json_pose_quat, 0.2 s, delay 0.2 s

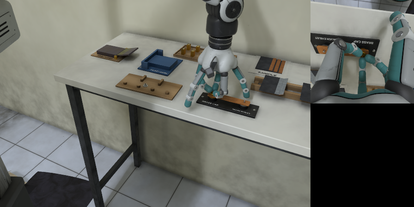R 318 -546 887, 0 0 -100, 95 31 0, 11, tips 0 -13 133, 89 -29 145, 8 12 133, -7 11 133, -89 -29 145. Base. Camera -370 -436 1329, 82 7 -57, 7 -100 -2
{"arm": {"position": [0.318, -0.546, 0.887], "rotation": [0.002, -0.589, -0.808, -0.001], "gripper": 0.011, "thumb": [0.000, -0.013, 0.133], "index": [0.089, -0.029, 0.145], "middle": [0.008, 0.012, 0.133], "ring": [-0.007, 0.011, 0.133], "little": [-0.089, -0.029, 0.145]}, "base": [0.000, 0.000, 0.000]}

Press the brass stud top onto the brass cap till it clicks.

{"arm": {"position": [0.317, -0.545, 0.888], "gripper": 0.013, "thumb": [0.000, -0.014, 0.133], "middle": [0.008, 0.013, 0.133], "ring": [-0.008, 0.012, 0.133]}}
